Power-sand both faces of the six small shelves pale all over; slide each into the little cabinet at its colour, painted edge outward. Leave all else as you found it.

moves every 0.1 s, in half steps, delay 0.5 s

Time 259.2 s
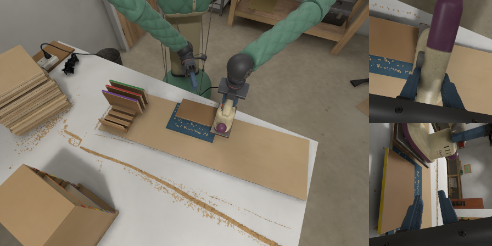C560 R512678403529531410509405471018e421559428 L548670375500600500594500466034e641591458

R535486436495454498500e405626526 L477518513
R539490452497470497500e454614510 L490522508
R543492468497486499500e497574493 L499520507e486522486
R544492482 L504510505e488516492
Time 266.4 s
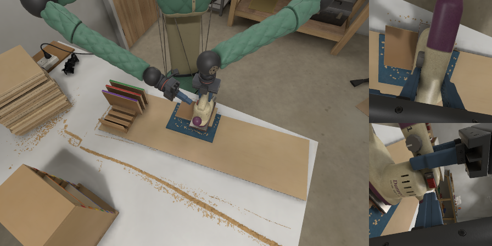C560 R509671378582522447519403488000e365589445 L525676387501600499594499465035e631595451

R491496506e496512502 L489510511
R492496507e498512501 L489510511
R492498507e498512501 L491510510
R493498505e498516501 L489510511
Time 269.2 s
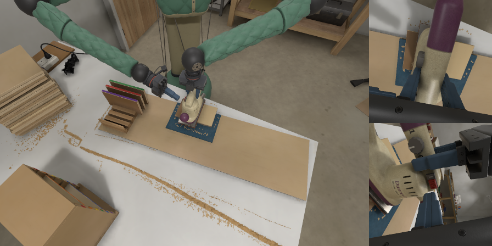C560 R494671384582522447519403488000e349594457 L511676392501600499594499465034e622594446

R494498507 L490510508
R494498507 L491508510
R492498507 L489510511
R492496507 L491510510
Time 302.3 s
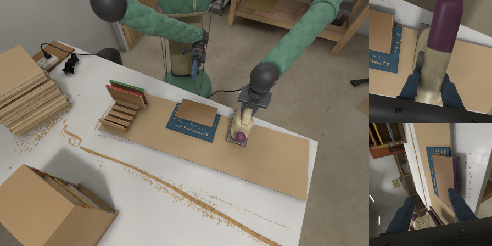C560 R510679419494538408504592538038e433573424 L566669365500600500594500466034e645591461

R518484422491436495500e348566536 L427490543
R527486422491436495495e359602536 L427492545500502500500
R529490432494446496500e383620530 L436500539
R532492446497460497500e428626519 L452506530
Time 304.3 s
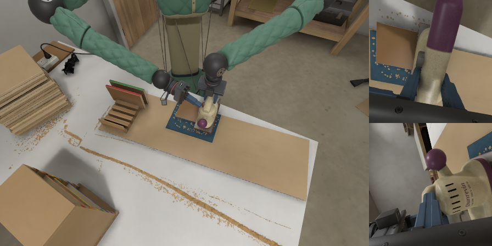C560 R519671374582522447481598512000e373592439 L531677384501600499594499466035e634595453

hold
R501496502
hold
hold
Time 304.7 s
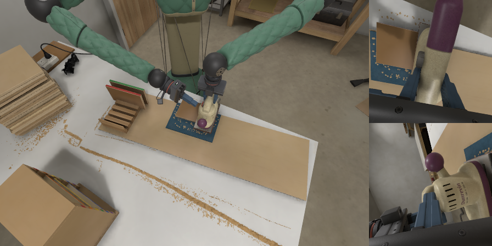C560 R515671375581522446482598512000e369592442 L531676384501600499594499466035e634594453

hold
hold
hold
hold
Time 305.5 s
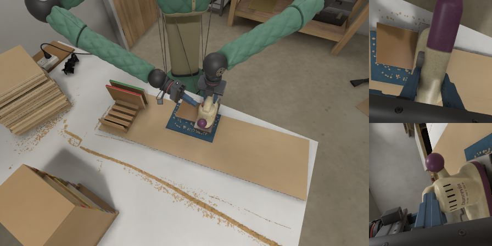C560 R515671375581522446482598512000e369592442 L531676384501600499594499466035e634594453

hold
hold
hold
hold
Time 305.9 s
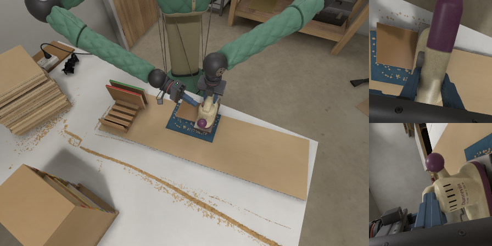C560 R515671375581522446482598512000e369592442 L531676384501600499594499466035e634594453

hold
hold
hold
hold
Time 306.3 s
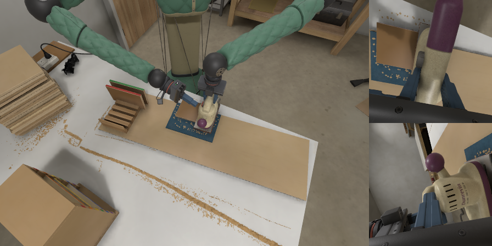C560 R515671375581522446482598512000e369592442 L531676384501600499594499466035e634594453

hold
hold
hold
hold
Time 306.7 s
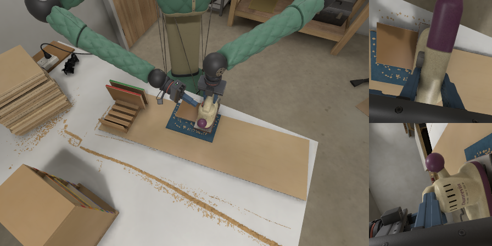C560 R515671375581522446482598512000e369592442 L531676384501600499594499466035e634594453

hold
R503496503
R505496502
hold
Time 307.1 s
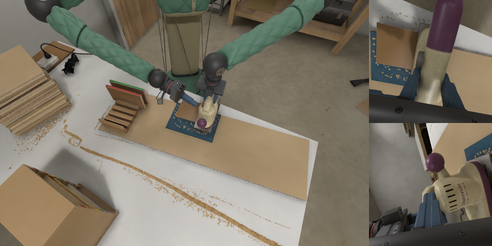C560 R515671375581522446482598512000e369592442 L531676384501600499594499466035e634594453

hold
hold
hold
L502508506
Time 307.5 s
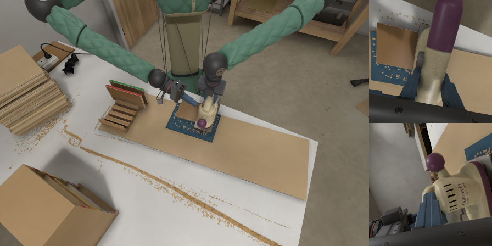C560 R515671375581522446482598512000e369592441 L531676384501600499594499466035e634594453

hold
hold
R498496505 L500508506
R496496506 L499508507
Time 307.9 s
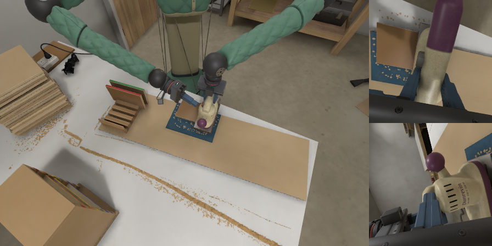C560 R515671375581522446482598512000e370592441 L531676384501600499594499466035e634594453

R494496507 L495508509
R492496507 L491508510
R490498508 L491508510
R491498506 L491508510
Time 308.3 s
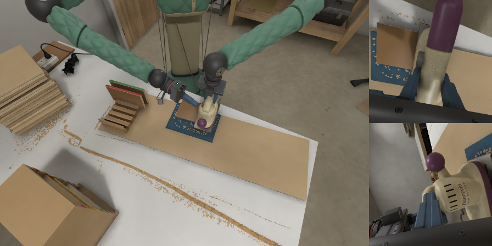C560 R515671375581522446482598512000e370592441 L531676384501600499594499465035e634594453

R491496506 L491508510
R491496506 L489508511
R492496507 L491508510
R492498507 L489508511
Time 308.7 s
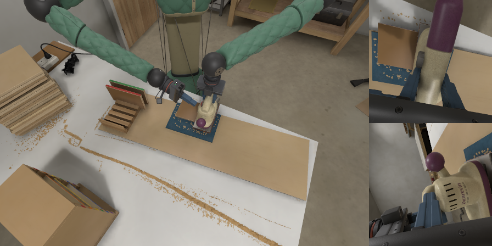C560 R513671376581522446482598512000e367592443 L529677385501600499594499465035e633594453

R492498507 L487508512
R491496506 L489508511
R491496506 L491508510
R491496506 L489508511
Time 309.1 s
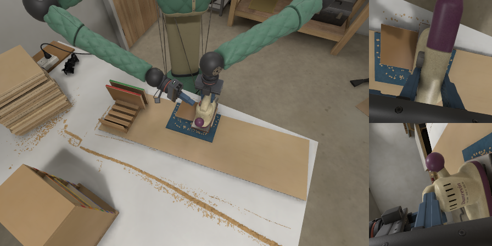C560 R511671376581522446482598512000e365593444 L528676385501600499594499465035e632594452

R492498507 L491508510
R492496507 L491508510
R492496507e500506500 L491508510
R494496507e501508497 L489508511
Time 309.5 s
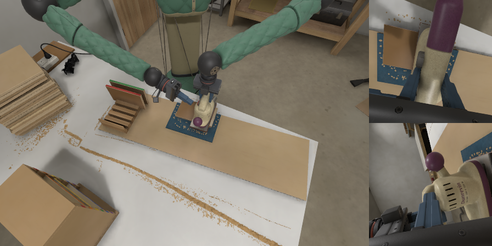C560 R509671377581522446482598512000e363593445 L525676386500600499594499465034e631594451

R494498507 L489508511e483524490
R491498506 L491508510e485524491
R490500508 L491508510e484524492
R491492506 L489508511e483514490
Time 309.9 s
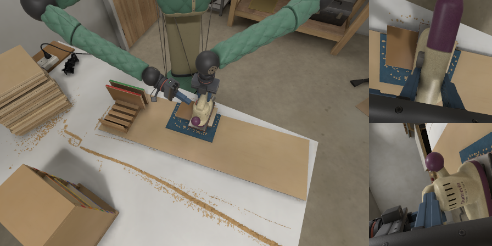C560 R507671378581522446482598513000e362593447 L524676387501600499594499465035e630594451

R491496506 L487508512e483514490
R492500507 L489508511e484520492
R491494506 L491510510e485516491
R494496507 L493508509
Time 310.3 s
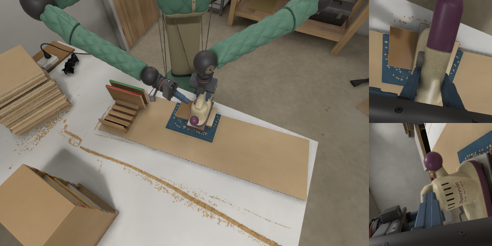C560 R505671379581522446482598513000e359593448 L522676387501600499594499465034e629595450

R492500507 L491508510
R491494506 L489508511
R492496507 L491508510
R494496507e501508497 L491508510
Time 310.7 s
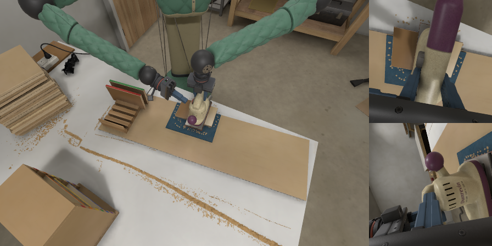C560 R503671380581522446482598512000e357593450 L520676388501600499594499465034e628595449

R494498507 L491508510
R494496507 L491510510
R493500509 L491508510
R492496507 L489508511
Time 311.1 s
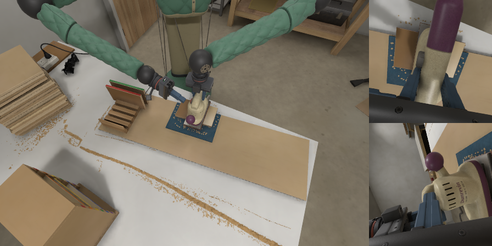C560 R501671381581522446482598513000e355594451 L518676389501600499594499465034e626595449

R491498506 L491510510
R491496506 L491508510
R494496507 L489510511
R494496507 L491510510
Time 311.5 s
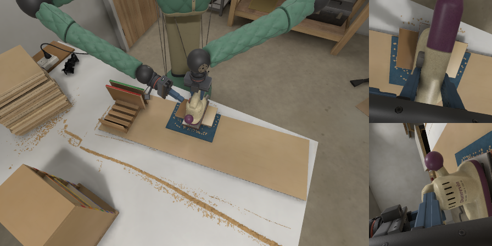C560 R499671382581522446482598512000e354594452 L516676390501600499594499465034e625594448

R494496507 L491508510
R491496506 L491510510
R492496507 L491508510
R492496507 L491508510
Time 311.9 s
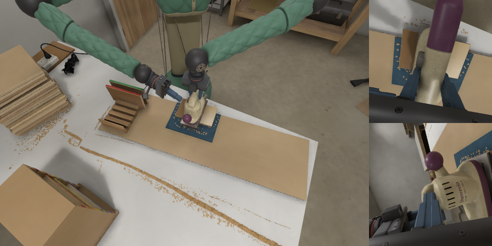C560 R497671382581522446482598513000e352594454 L514677391501600499594499465034e624594448

R494496507 L489510511
R494496507 L491510510
R494496507 L493508509
R494498507e501506497 L491508510
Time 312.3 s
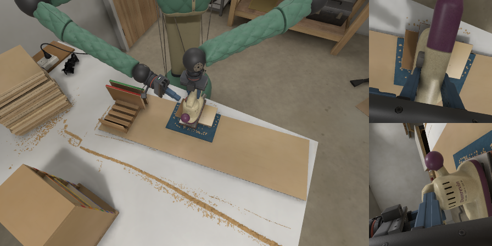C560 R495671383581522446482598513000e350595456 L512676391501600499594499465034e623594447

R491498506e499504498 L489510511
R493496505e498508501 L490508508
R492496507e497512503 L489508511
R492498507e497516503 L489510511
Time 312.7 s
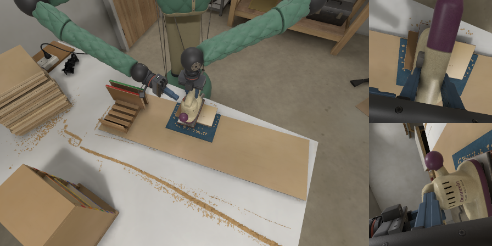C560 R493671384581522446482598513000e348595457 L510676392501600499594499465034e621594446

R492496507 L491510510
R494498507 L491510510
R494498507 L492508507
R494496507 L491508510
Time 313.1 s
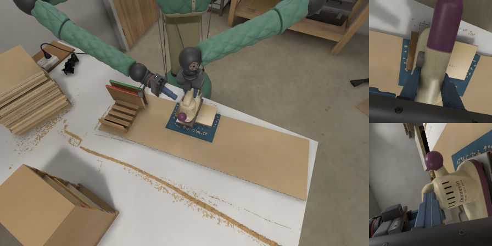C560 R491671385581522446482598513000e346595459 L508676393501600499594499465034e620595445

R492496507 L491510510
R491496506 L493510509
R494496507 L492508507
R498496505 L491508510
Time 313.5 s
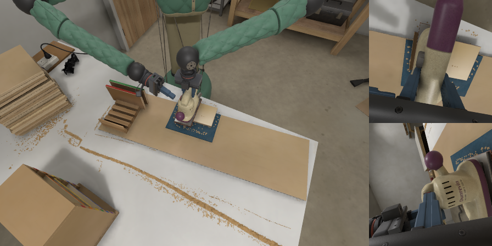C560 R489671386581522446482598512000e345595460 L506676393501600499594499465034e619595445

R500496504 L491510510
L495510509
L498508505
hold
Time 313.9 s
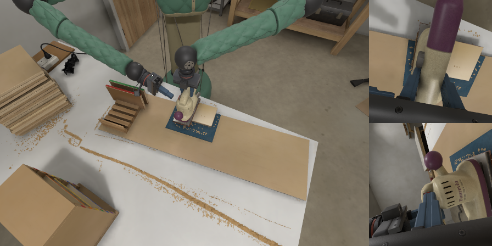C560 R487671387581522446482598513000e343596462 L504676394501600499594499465034e618595444

hold
hold
hold
hold
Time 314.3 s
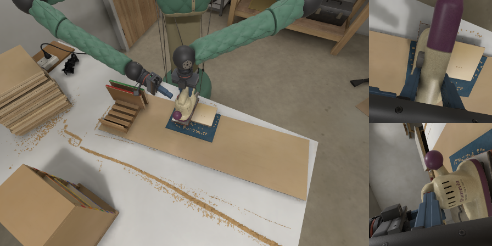C560 R487671387581522446482598512000e342596463 L503676395501600499594499465034e616595444

hold
hold
hold
hold
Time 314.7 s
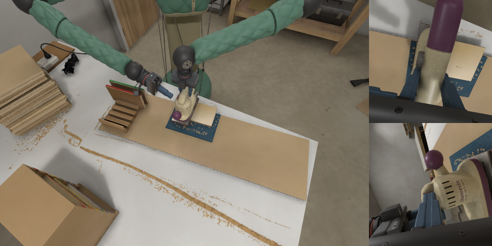C560 R487671387581522446482598512000e342596463 L503676395501600499594499465034e616595444

hold
hold
hold
hold
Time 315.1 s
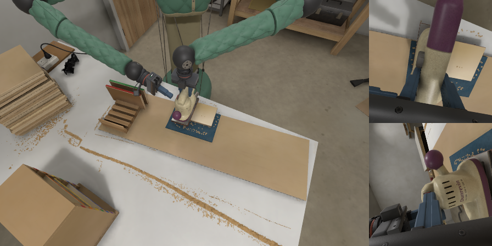C560 R487671387581522446482598513000e342596463 L502676395501600499594499465034e616595444

hold
hold
hold
hold
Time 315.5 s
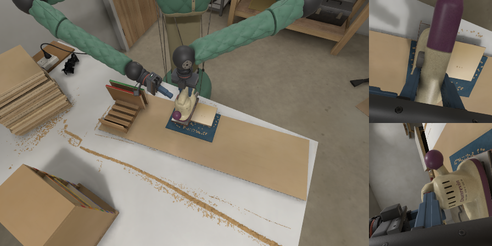C560 R487671387581522446482598512000e342596463 L502676395501600499594499465034e616595444

hold
hold
hold
hold
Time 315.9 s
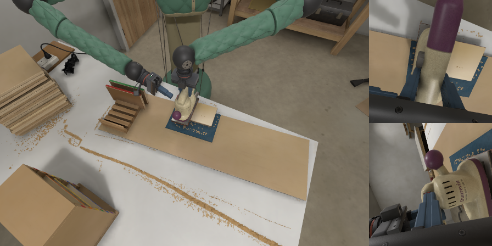C560 R487671387581522446482598512000e342596463 L502676395501600499594499465034e616595444

hold
R507496501
R513496499
R520496496
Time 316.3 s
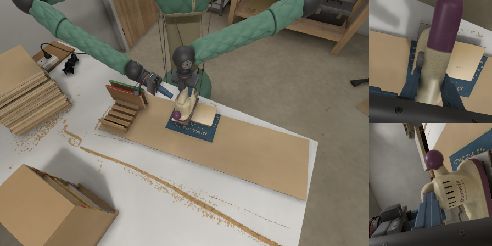C560 R487671387581522446482598512000e342596463 L502676395501600499594499465034e616595444

R526498494
R526498494
R524496495e526500474
R516496498e518500482
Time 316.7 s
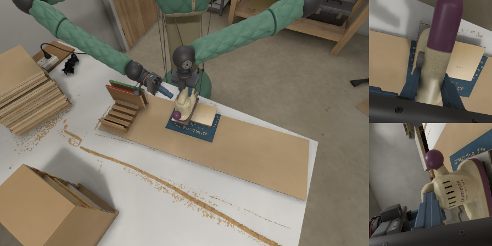C560 R488671387581522446482598512000e343596462 L502676395501600499594499465034e616595444

R513494501 L500508506
R514496514
R518496523
R517496521
